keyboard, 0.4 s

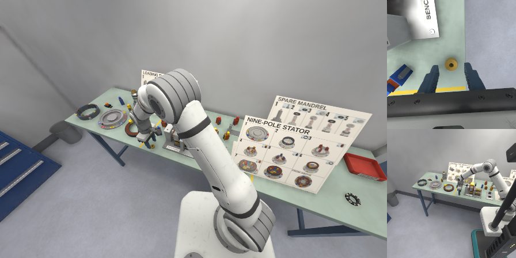R -248 635 434, 0 100 -1, -36 -1 -93, 46. Base. Head 4 49. Camera 684, 0 76 65, 100 0 0

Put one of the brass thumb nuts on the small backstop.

> a1 f24 w1
